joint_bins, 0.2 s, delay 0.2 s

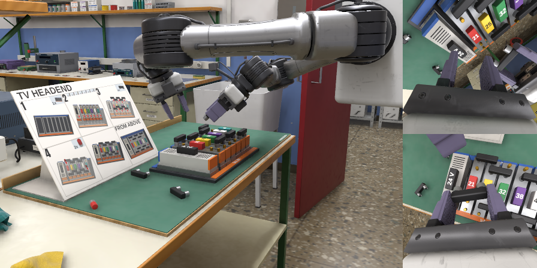R joints 65 18 -86 123 24 -86 77, 446 55 180, 65 32 -69, 41 -91 -5, 54. L joints 88 31 -96 86 112 -82 5, 533 115 190, -31 -24 -92, -67 -63 39, 39. Torso joints 411. Base. Camera -74 1098 417, 46 -85 -25, -88 -47 -1

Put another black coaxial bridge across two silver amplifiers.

125 121 136 119 153 114 135 118 126 131 121 125 115 137 143 106 128 128 128 128
